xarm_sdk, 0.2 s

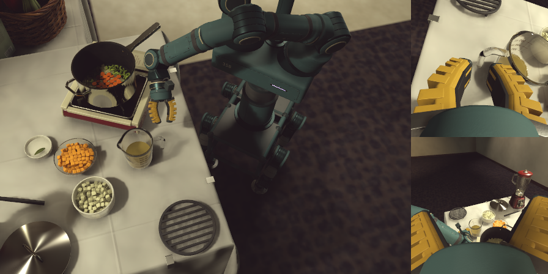R 278 -414 1461, 91 40 -7, 40 -90 15, 87. L 541 -182 979, 67 50 -55, 67 -73 14, 22. Camera 1159 239 2091, -48 -21 -85, -47 88 5
right.set_servo_cartesian([278.2, -414.4, 1461.3, 114.5, -80.3, 89.3])
right.set_gripper_position(848)
left.set_servo_cartesian([541.2, -181.7, 978.9, 165.9, -55.2, 54.0])
left.set_gripper_position(211)

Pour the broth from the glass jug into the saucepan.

right.set_servo_cartesian([277.7, -414.0, 1461.5, 114.3, -80.2, 89.5])
left.set_servo_cartesian([541.9, -185.2, 976.9, 165.9, -55.2, 54.0])
left.set_gripper_position(192)
